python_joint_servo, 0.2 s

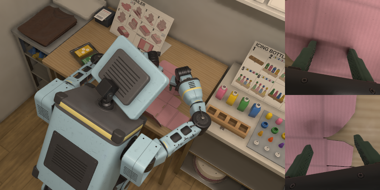R joints 119 25 -84 75 80 -85 37, 646 -139 59, 15 4 -99, 23 -97 -1, 79. L joints 115 7 -85 55 70 -78 46, 697 58 18, 27 -1 -96, -4 -100 0, 60. Torso joints 305. Base. Camera -382 -461 1445, 51 28 -81, 56 -82 7
right.servo_j([2.072, 0.432, -1.471, 1.315, 1.389, -1.480, 0.652])
right.gripper.move(0.079)
left.servo_j([2.008, 0.130, -1.481, 0.958, 1.216, -1.355, 0.805])
left.gripper.move(0.060)
torso.move(0.305)
base.move(0.000, 0.000, 0.000)

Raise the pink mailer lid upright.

right.servo_j([2.054, 0.341, -1.472, 1.041, 1.390, -1.423, 0.673])
right.gripper.move(0.082)
left.servo_j([1.993, 0.126, -1.489, 0.948, 1.199, -1.328, 0.806])
